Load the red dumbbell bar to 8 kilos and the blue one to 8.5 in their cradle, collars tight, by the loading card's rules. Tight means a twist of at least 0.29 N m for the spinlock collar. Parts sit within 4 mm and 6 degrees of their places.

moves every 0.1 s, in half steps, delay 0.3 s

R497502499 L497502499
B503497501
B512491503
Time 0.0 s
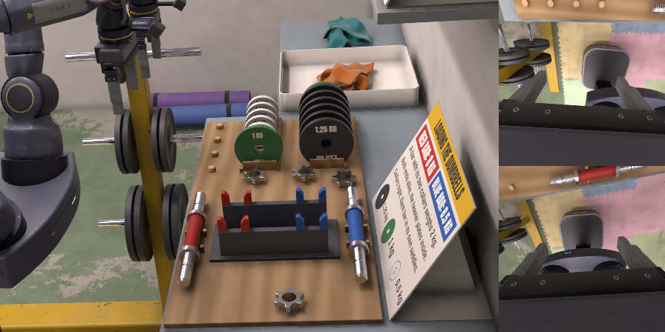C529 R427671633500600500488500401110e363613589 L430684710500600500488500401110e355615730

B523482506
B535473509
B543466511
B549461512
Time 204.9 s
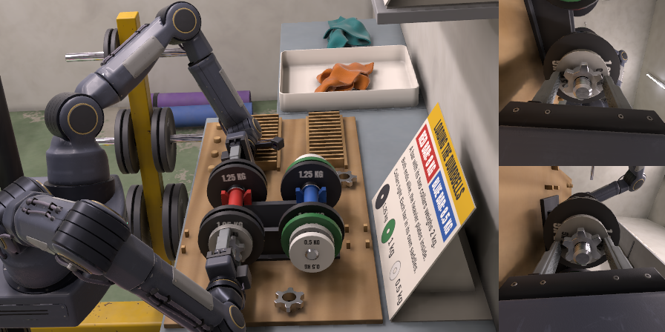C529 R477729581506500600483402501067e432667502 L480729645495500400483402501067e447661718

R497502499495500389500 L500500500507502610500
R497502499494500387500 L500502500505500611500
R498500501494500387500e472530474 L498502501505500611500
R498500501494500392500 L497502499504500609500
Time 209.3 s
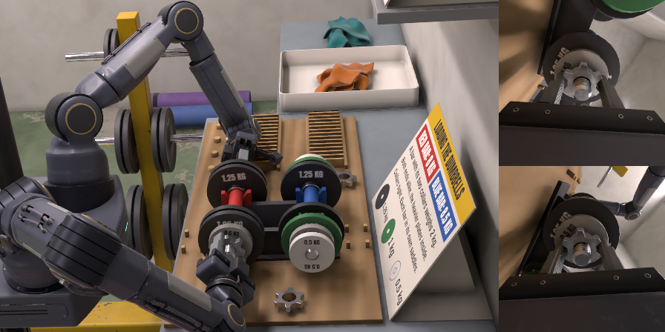C529 R477729582505500600446416503052e429670500 L480729644495500400522402499052e449660715

R498500501
hold
L497500499500500500500
R498502501499500476500 L497500499501500524500
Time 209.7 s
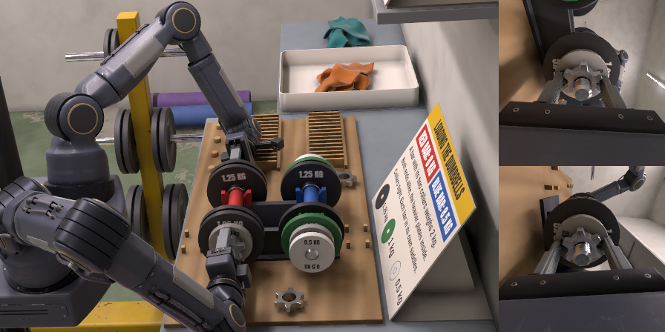C529 R477729582505500600483401501067e432667503 L480729644495500400482402501065e447662718

R498502501497500435500e481514480 L498500501503500565500
R497502499495500402500 L500502500505500598500
R497502499494500392500 L499500498505500606500e515480466
R498502501493500390500 L497500499506500608500
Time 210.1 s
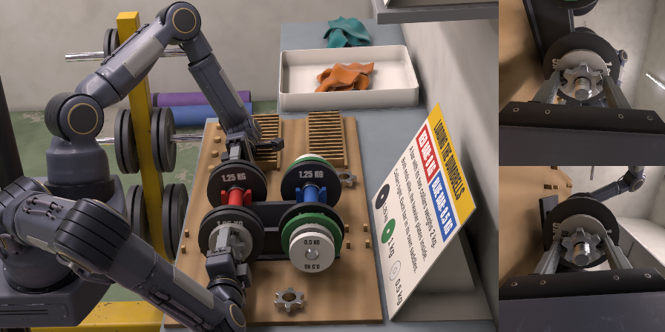C529 R477729582505500600482402501067e432667502 L480729644495500400483401501067e447662718

R498500501496500391500 L498502501504500609500
R497500499494500387500 L498502501506500613500
R497502499495500389500e469536473 L498502501505500611500
R498502501496500391500 L497500499504500609500
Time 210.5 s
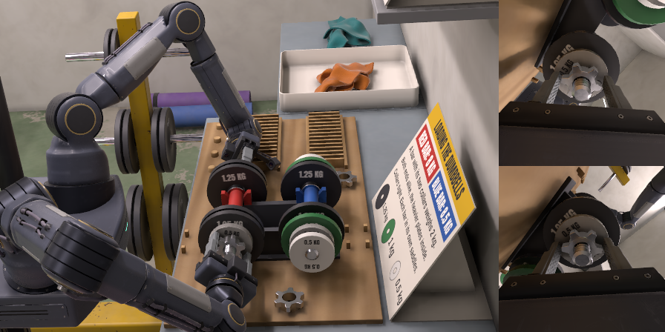C529 R477729582505500600425434504067e427673497 L480729644495500400548412498067e450659712

R500502500495500389500 L497502499506500613500
R498500501493500390500 L497502499507500610500
R498502501494500387500 L498502501506500613500
R497502499494500387500e469554482 L498502501505500611500e512492470
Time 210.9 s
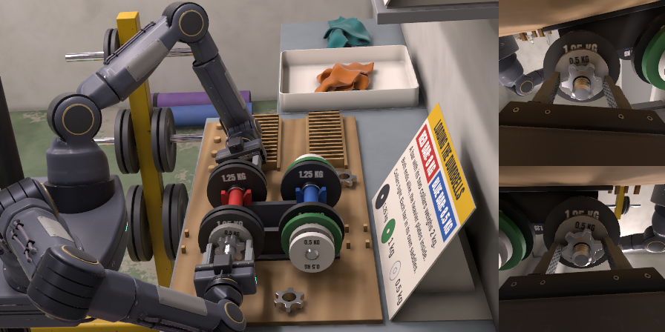C529 R477729582505500600402517505067e421681492 L480729644495500400598482495067e453658707

R499502498495500389500 L500502500505500611500
R497500499496500391500 L499500498505500611500
R498502501495500389500 L498502501506500613500
R498502501494502411500 L498502501506500589500
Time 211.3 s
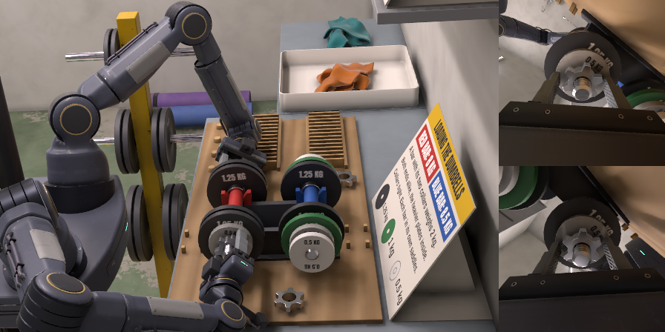C529 R477729582505500600443582503067e416691488 L480729644495500400582557496067e455657702

R498500501498500454500 L498502501502500546500
hold
R499502503500500500500
R498502501500500500477 L498502501499500498477
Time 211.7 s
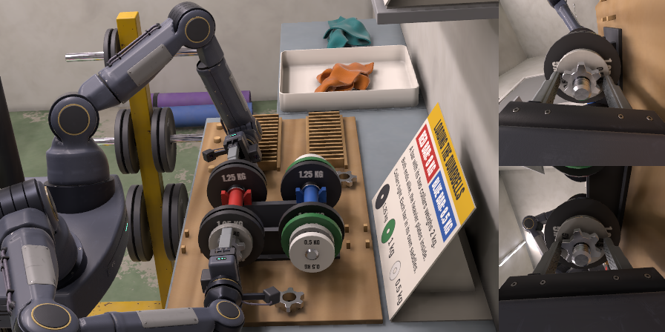C529 R477729582505500600506600500067e410702486 L480729644494500400529596498067e457656697

R498502501500500500500
hold
hold
hold
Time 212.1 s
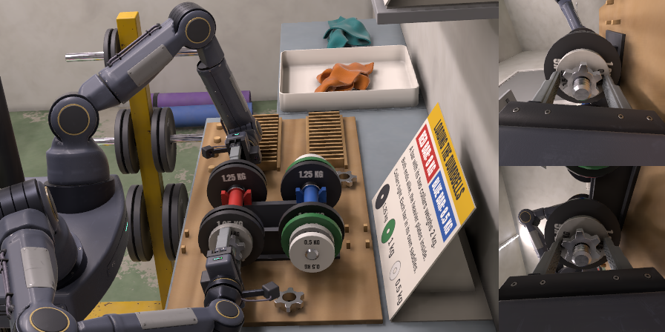C529 R477729582505500600518598499067e410703486 L480729644495500400517598499067e458656697

hold
hold
hold
R498502501501500524500 L498502501500500478500
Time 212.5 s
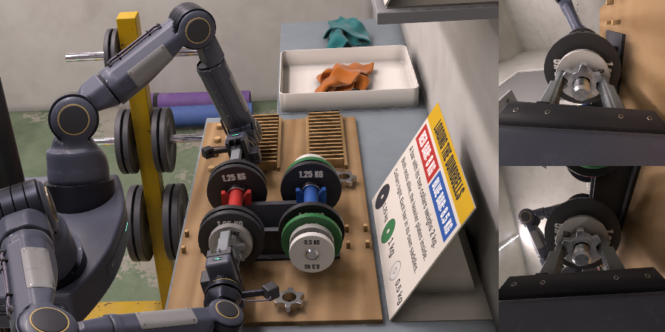C529 R477729582505500600517598499052e410703486 L480729644494499400518598498053e458656697

R498502501503500565500 L498502501497500435500
R498502501505500598500e522446505 L498502501496500402500e489494514
R498502501506500608500 L498502501496498391500
R498502501506500608500 L498502501494498392500
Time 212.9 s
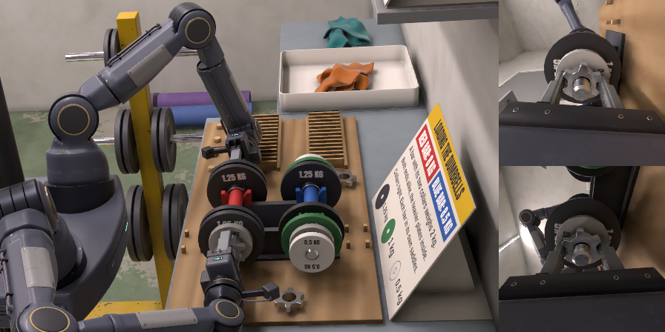C529 R477729582505500600512599500052e411702486 L480729644494500400522597498052e458656698

R498502501506500613500 L498502501494500387500
R498502501505500611500e526444516 L498502501494500387500
R498502501506500613490 L498502501494500387500
R498502501507500610500 L498502501493500390500
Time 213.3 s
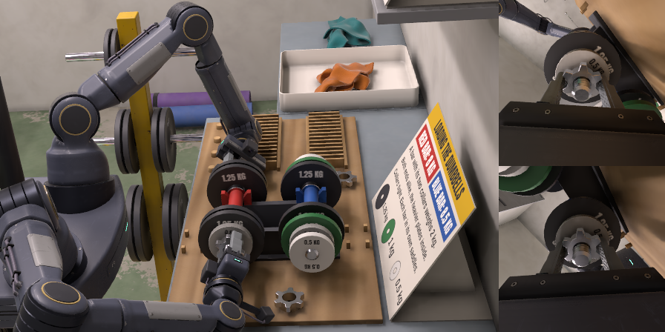C529 R477729582505500600444583503052e416691488 L480729644494500400581558495052e456657701

R498502501505500611500 L498502501492500388500
R498502501505500611500 L498502501494500387500e487502520
R498502501506500613500 L498502501493500385500
R498502501506500608500e524464526 L498502501493500390500
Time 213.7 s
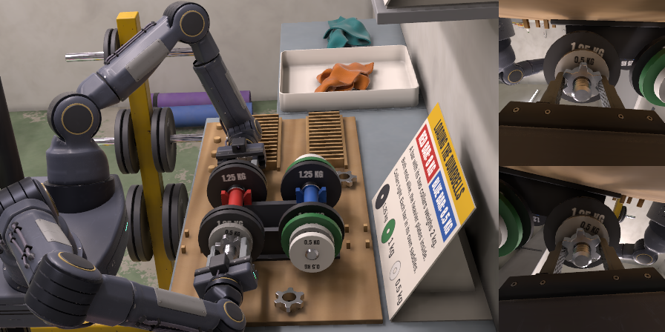C529 R477729582505500600402518505052e422681492 L480729644495500400599484495052e453657707

R498502501507500610500 L498502501493500390500
R498502501506500613500 L498502501494502387500
R498502501506500613500 L498502501494502387500
R498502501506500589500e514478520 L498502501494502411500
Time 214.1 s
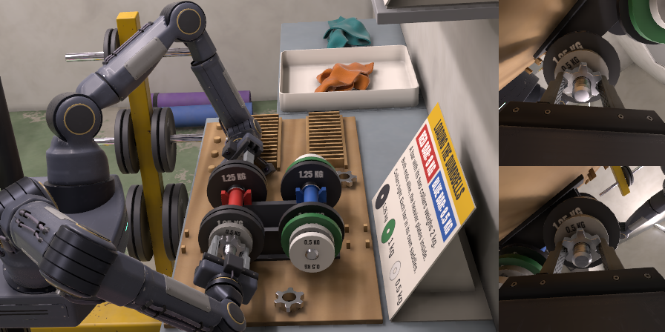C529 R477729582505500600412452505052e427672497 L480729644495501400566425496052e451659711

R498502501502500546500 L498502501497502453490
hold
hold
hold
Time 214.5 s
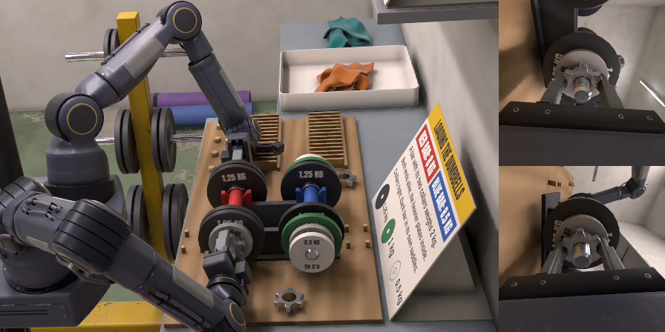C529 R477729583505500600477403502052e432667503 L480729643495500400489401500052e448661717

hold
hold
R498502501502500499515 L498502501498502501515
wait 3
L498500501
L498500501500500500500
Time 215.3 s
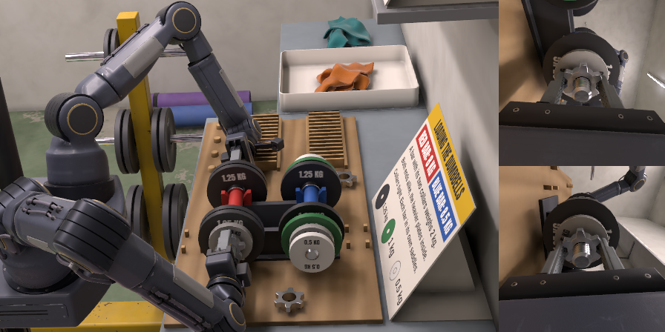C529 R477729583505500600482402501052e432667503 L480729643495500400482402500052e448661717

R497500499499500476500 L497500499502500523500
R497500499497500435500 L497500499503500565500
R497502499495500402500 L497500499504500598500
R498502501494500392500 L498502501505500606500
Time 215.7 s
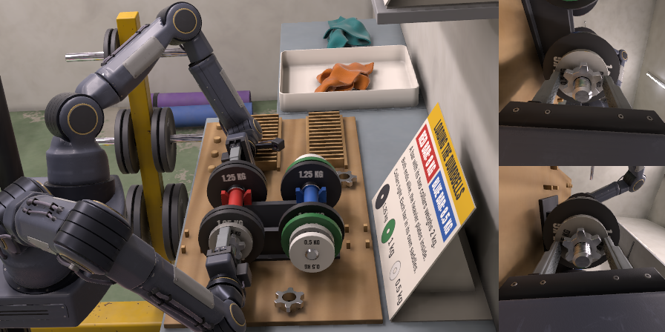C529 R477729583505500600482402501067e432667503 L480729644495500400483402501067e448662717

R500502500494500392500e473526473 L498502501506500608500e515482468
R498500501495500389500 L498502501505500611500
R497502499495500389500 L499502498505500611500
R498502501493500390500 L499502498504500609500
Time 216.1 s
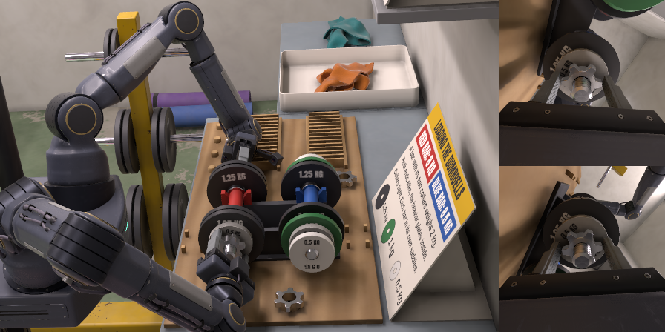C529 R477729583505500600431427503067e429671499 L480729644495500400539408498067e450660714

R498502501495500389500e470538475 L498500501505500611500
R498500501494500387500 L498502501506500613500
R499502498495500389500 L498502501507500610500
R497500499494500387500 L497502499506500613500
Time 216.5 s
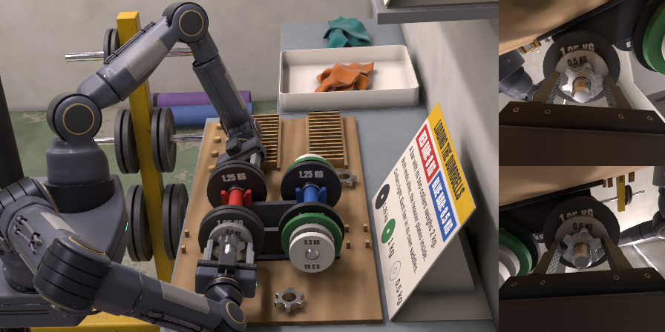C529 R477729583505500600400497505067e424678494 L480729643495500400592462495067e453658708

R498502501495500389500e469552482 L498500501505500611500
R498500501496500391500 L498500501505500611500
R500502500496500391500 L498502501506500608500e509492469
R498502501494500392500 L497502499506500608500
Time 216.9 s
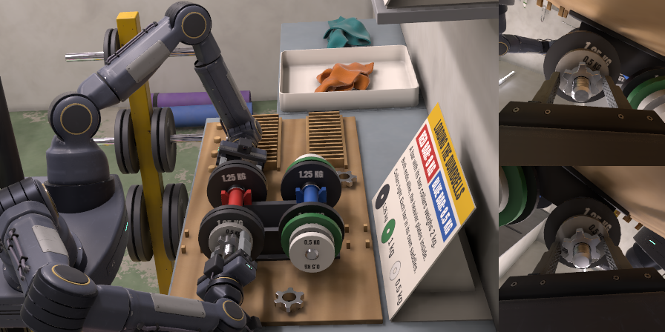C529 R477729583505500600421562504067e418688489 L480729644495500400595530495067e455657703

R498502501495502413500 L497502499505500587500
R497500499497500453500 L498502501503500547500
hold
R498502501500500500500
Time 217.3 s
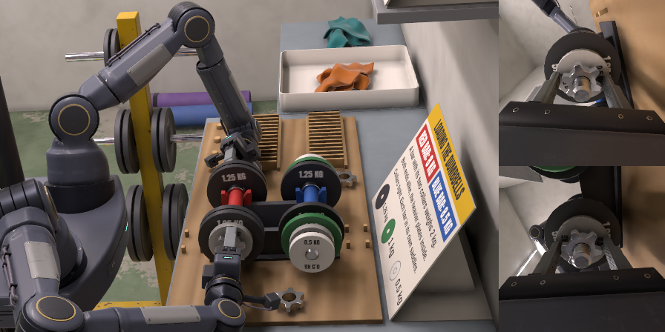C529 R477729583505500600497600500067e412700487 L480729644495500400538593498067e457656697

R498502501501500502477 L500500500499500498477
hold
L497502499
hold
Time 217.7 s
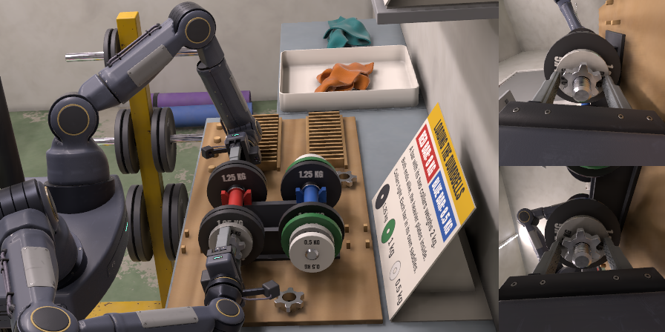C529 R477729583505500600518598499067e411703486 L480729644495500400517598499067e458656696

L498502501
hold
R499502503501500524500 L498502501498500479500
R499502503503500565500 L498502501495500436500
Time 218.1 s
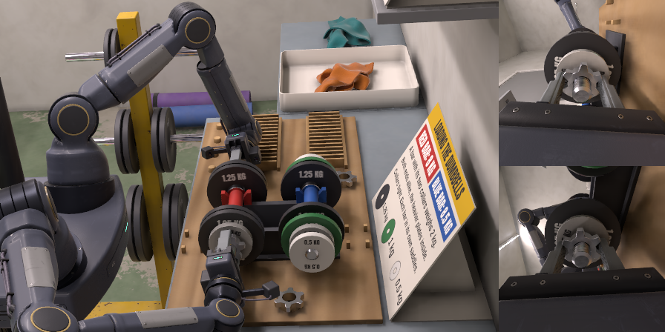C529 R477729582505500600517598499052e411703486 L480729643495500400518598499052e458656696

R499502503505500598500 L498502501494500401500
R499502503505500611500e524438508 L497502499495500389500
R499502503505500611500 L498502501493500390500
R499502503506500613500 L497502499494500387500e489498519
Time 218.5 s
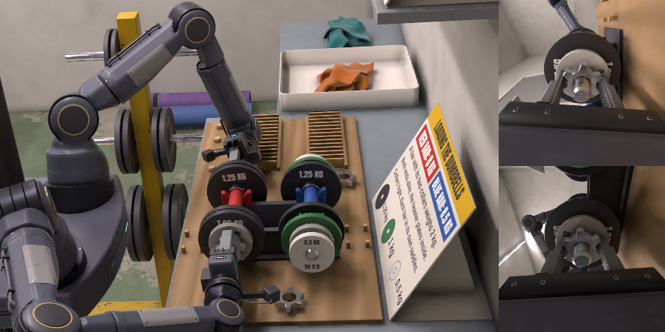C529 R477729583505500600499600500052e412699487 L480729643495500400536593498052e457656698

R499502503505500611500 L498502501494500387500
R499502503505500611500 L497502499494500387500
R499502503505500611500 L497502499495500389500
R499502503505500611500e528452524 L497502499494500392500
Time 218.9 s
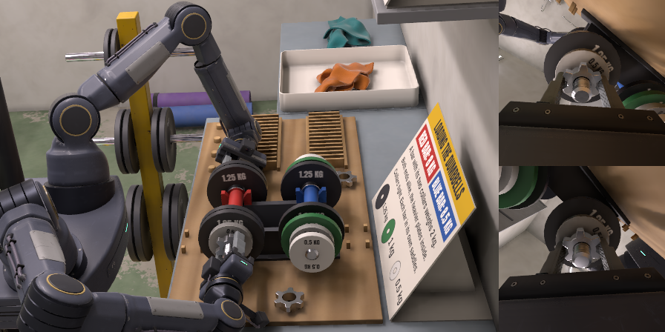C529 R477729583505500600429570504052e418688489 L480729643495500400591541495052e455657703

R499502503506500613500 L497502499494502387500
R499502503505500611500 L497502499494502387500
R499502503505500611500e524462526 L497502499494502387500
R499502503505500611500 L497502499494502387500
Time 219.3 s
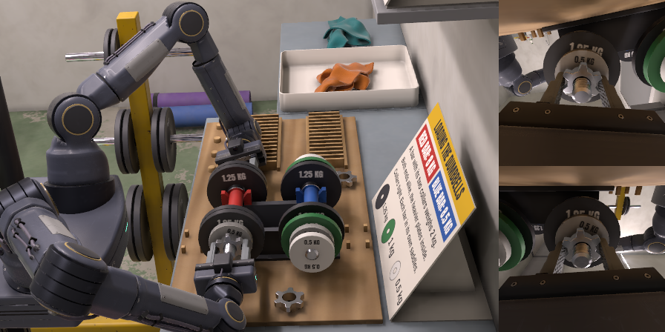C529 R477729583505500600401509505052e424678494 L480729643495500400596474495052e453658708

R499502503505500611500 L497502499495502389500e487504520
R499502503506500613500 L497502499495502389500
R499502503506500590515 L498502501496502411515
R499502503504500545500 L498502501497502453500
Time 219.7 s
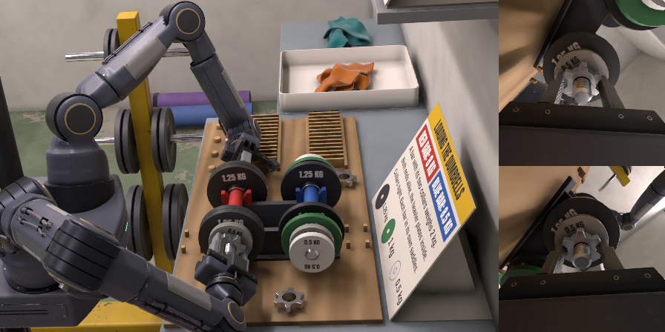C529 R477729583505500600430429504052e429671499 L480729643495500400541409498052e450660713

R499502503502500513500
hold
R498500501
hold
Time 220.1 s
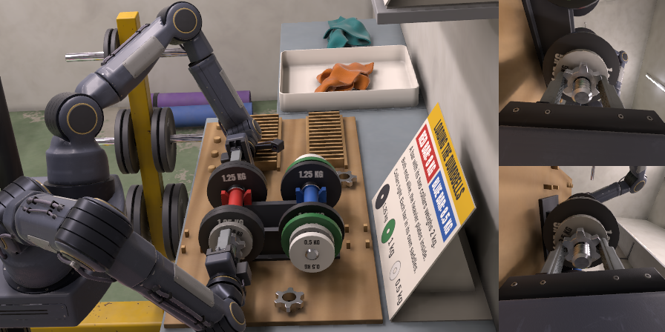C529 R477729583505500600482402501055e433667503 L480729643495500400483401501052e448661717

R497500499498500479500 L497500499502500521500
R497502499498500441500 L497500499504500558500
R497502499495500413500 L497500499505500587500
R497502499495500402500e476522474 L500502500505500598500
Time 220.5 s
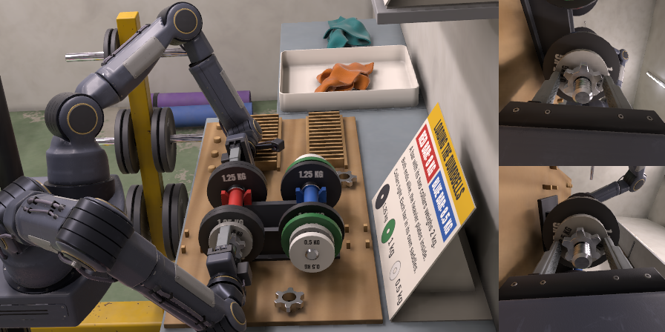C529 R477729583505500600483401501067e433667503 L480729643495500400482402501067e448662717

R498500501495500402500 L498502501505500598500
R498502501495500400500 L498502501505500600500
R498502501495500400500 L498500501504500598500
R498502501495500402500 L500500500505500598500e512486470
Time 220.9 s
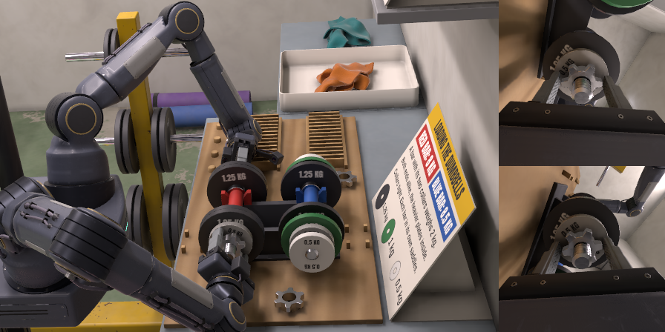C529 R477729583505500600444417503067e430670500 L480729643495500400525403499067e450660713

R497502499494500401500 L498502501506500599500
R497502499495500402500e471534476 L497502499505500598500
R498500501495500400500 L497502499505500600500
R500500500495500400500 L499500498505500600500
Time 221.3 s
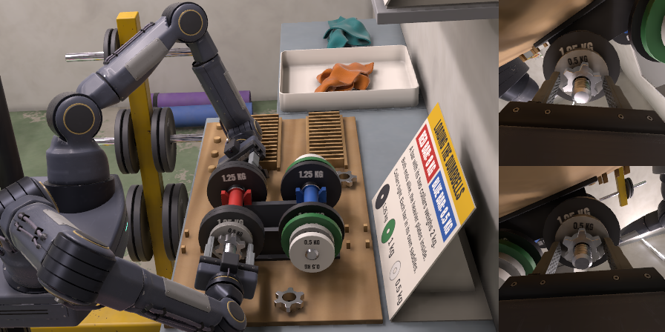C529 R477729584505500600404474505067e425676495 L480729643495499400581442496067e453658709

R500500500496500424500 L498502501504500576500
R498502501499500461500 L498502501503500538500
hold
hold
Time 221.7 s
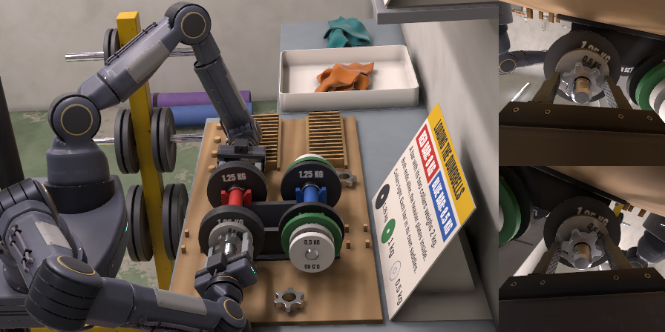C529 R477729583505500600414550504067e420684491 L480729643494500400598517494067e455657704

R497502499500500500500
hold
hold
R500500500499500498500 L498500501499500503500
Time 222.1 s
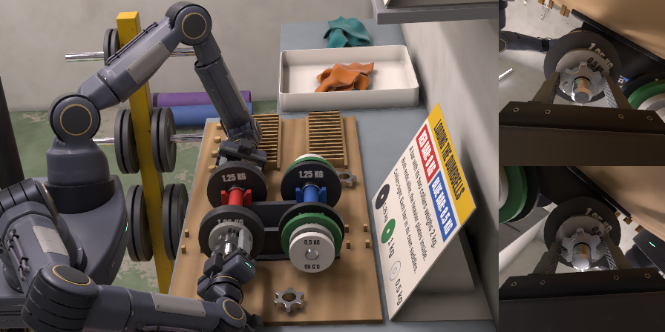C529 R477729584505500600424564504067e419687490 L480729643494500400594534495067e455657703

R500502500498500496477 L499500503500500504477
hold
hold
hold
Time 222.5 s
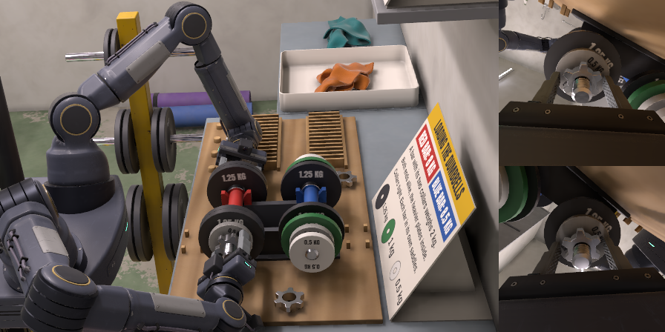C529 R477729583505500600424565504067e419687490 L480728643494500400594535495067e455657703

hold
L498500501
R500502500501500506500 L498500501499500494500
R500502500503500538500 L498500501497500462500
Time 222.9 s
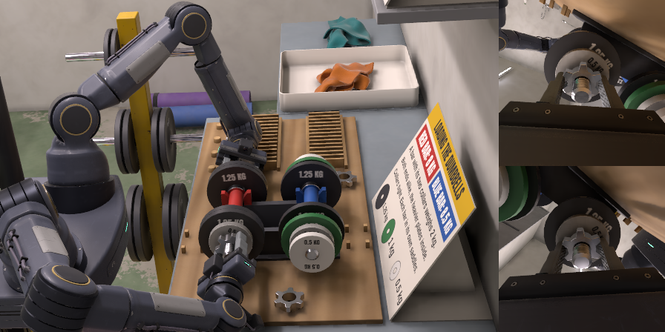C529 R477729583505500600425566504052e419687490 L480729643494500400593536495052e455657703

R500502500504500576500 L498500501494500425500
R498502501505500596500e522458518 L498500501493500403500
R498502501505500600500 L498500501494500401500
R498502501505500602500 L498500501493500399500e490500516
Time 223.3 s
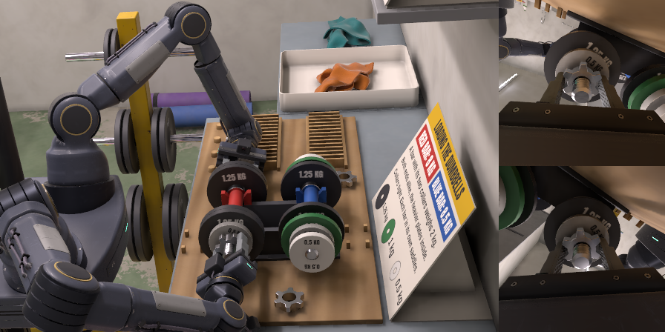C529 R477729583505500600415552504052e420685490 L480729643495500400598519495052e455657703

R498502501505500596500 L498500501494500405500
R500502500503500561490 L498500501494500438500
R500502500501500524500
L498500501497500495490
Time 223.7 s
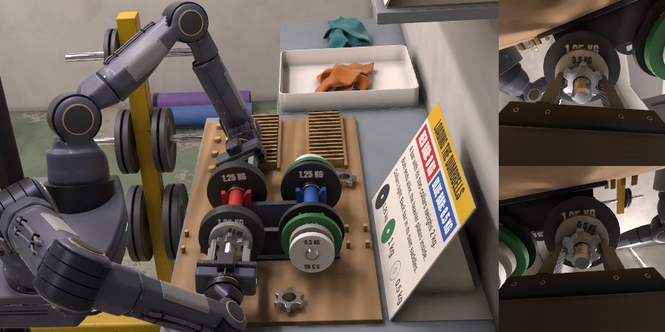C529 R477729583505500600401484505052e424678494 L480729643495501400587451495052e453658708

hold
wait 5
R500502500500500504500 L498500501497500495500
R500502500501500511500 L498500501499500489500
R500502500500500513500 L498500501497500486500
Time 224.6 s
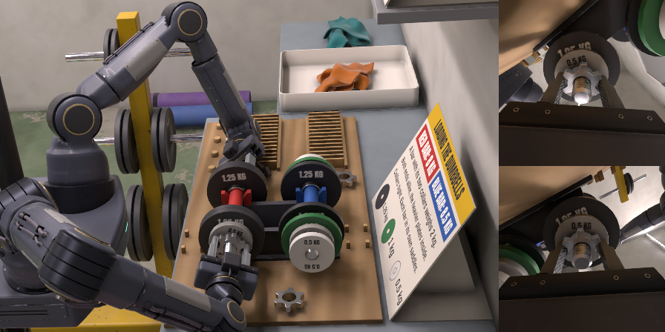C529 R477729583505500600406466505052e426675496 L480729643495500400576436496052e452658709

R500502500500500513500 L498500501497500486500
R500502500500500513500 L498500501497500486500
R500502500500500513500 L498500501497500486500
R500502500500500513500 L498500501497500486500
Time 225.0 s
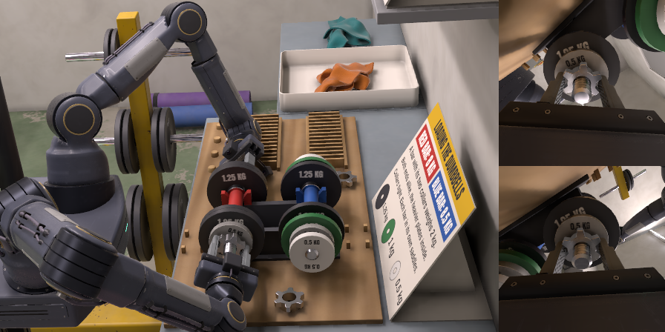C529 R477729583505500600409459505052e427674497 L480729643495500400572430496052e452658709

R500502500500500513500 L498500501497500486500
R500502500500500513500 L498500501497500486500
R500502500500500513500 L498500501497500486500
R500502500500500513500 L498500501497500486500
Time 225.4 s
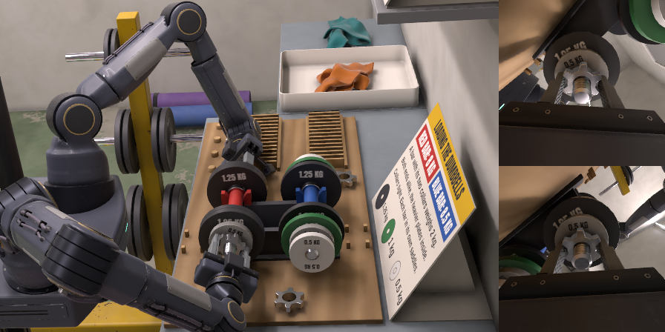C529 R477729584505500600413450504052e428673497 L480729643495500400565424496052e451658710

R500502500500500513500 L498500501497500486500
R500502500500500513500 L498500501497500486500
R500502500500500513500 L498500501497500486500
R500502500500500513500 L498500501497500486500
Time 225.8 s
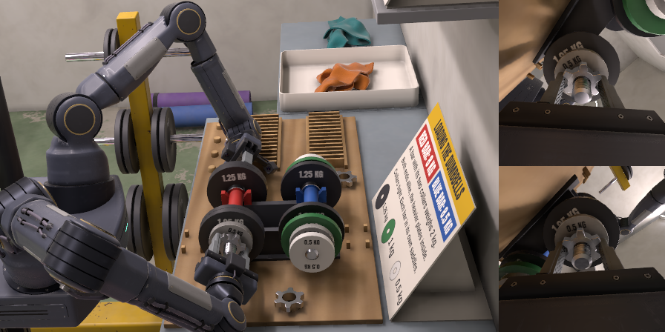C529 R477729584505500600419442504052e428672498 L480729643495500400557418497052e451659711

R500502500500500513500 L498500501497500486500
R500502500500500513500 L498500501499500485500
R500502500500500513500 L498500501499500485500
R500502500500500513500 L498500501497500486500
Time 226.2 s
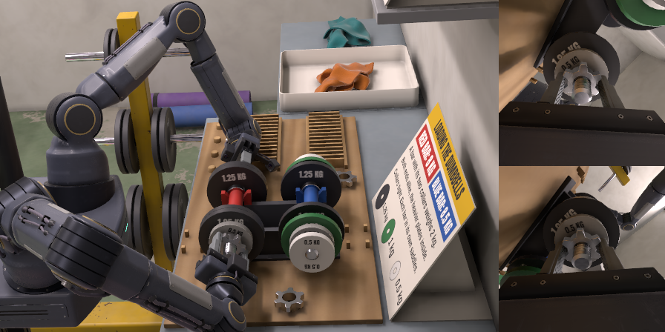C529 R477729584505500600425434504052e429671499 L480729643495500400548413497052e451659712

R500502500500500513500 L498500501498500483500
R500502500500500513500 L498500501497500481500
R500502500502500513500 L498500501497500479500
R500502500500500509500 L498500501498500483500
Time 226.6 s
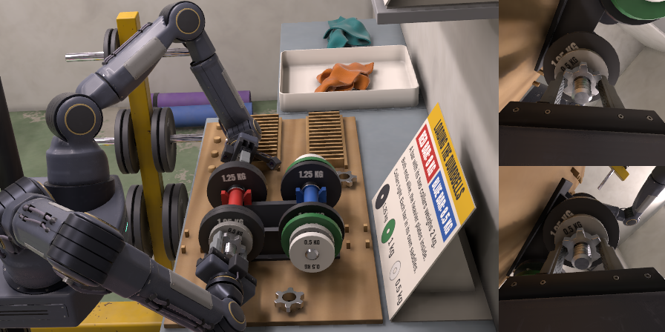C529 R477729584505500600432427504052e430670500 L480729643495500400541409498052e450659712

R498502501499500498500 L498502501501500502500
hold
hold
hold
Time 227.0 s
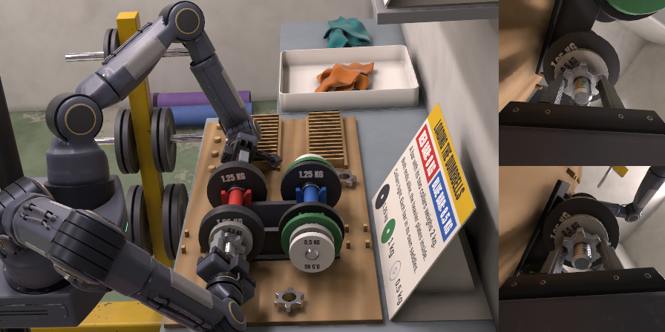C529 R477729584505500600437423503052e430670500 L480729643495500400535406498052e450659713

hold
R498502501500500500500 L498502501500500500500
R498502501501500502500 L498502501500500496500
R498502501500500504500 L498502501499500494500
R498502501501500506500 L498502501500500491500
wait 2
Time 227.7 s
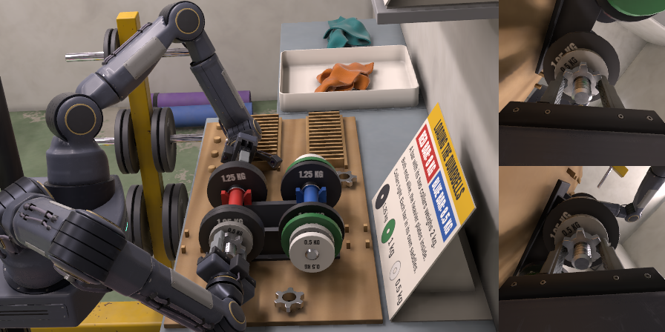C529 R477729584505500600436423503052e430670500 L480729643495500400537407498052e450659713

R498502501500500504515 L498502501499500494515
hold
hold
hold
hold
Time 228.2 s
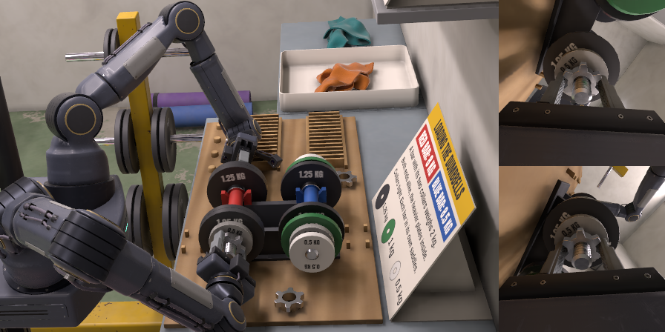C529 R477729584505500600437422503052e430670500 L480729643495500400535407498052e450659713

hold
hold
L497500499500500500500
hold
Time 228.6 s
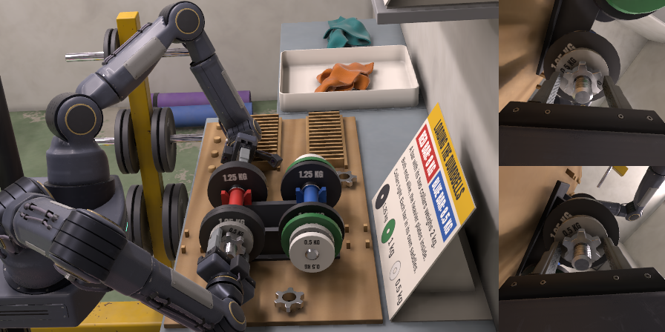C529 R477729584505500600438421503067e430670501 L480729643495500400534406498067e450660713

hold
hold
R497500499499500465500 L498502501501500535500
R497500499497500430500 L498502501503500570500
R499502498495500413500 L498502501505500587500
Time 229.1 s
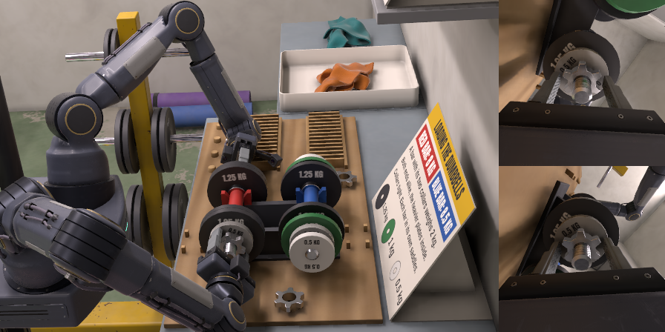C529 R477729584505500600439421503067e430669501 L480729643495500400533406498067e450659713

R499500498496500419500 L498502501505500587500
R498480492497500448500 L499502503505500587500
R497458486 L498498501504500581500
R500432478493500495500e465432506 L498480505502498555500
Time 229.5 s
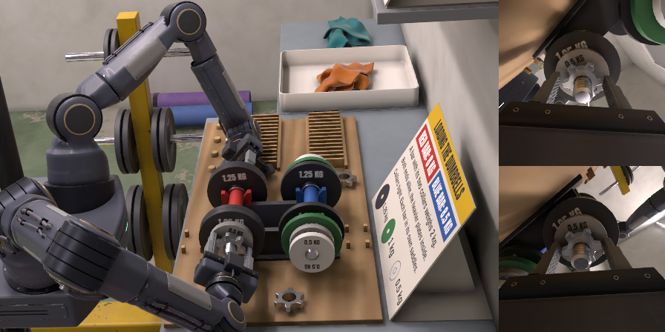C529 R477729583505500600410457505067e428672498 L480729643495500400572431496067e451659711

R505424473486500498503 L499456512
R515438472465498497500 L500426518
R528468475445496498500 L506412522504502498503
R540490476433496495500 L528420526521502497500
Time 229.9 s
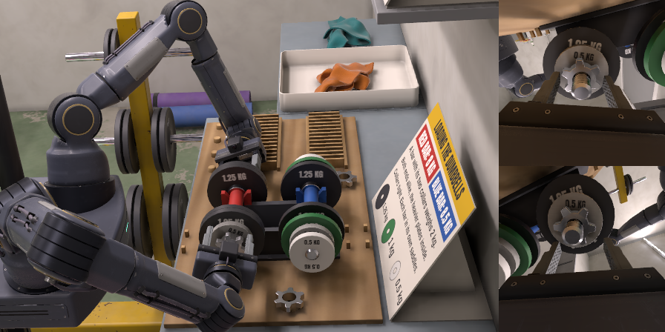C529 R477719580505503600404472506067e423667497 L480726643495500400596471496067e452656707

R542500473428496495500 L556440528541504493500
R540506472431496496500 L575470526556504488500
R541508471428496495500 L587490524565504486500
R541514469431496496500 L590504525567504487500e506474444
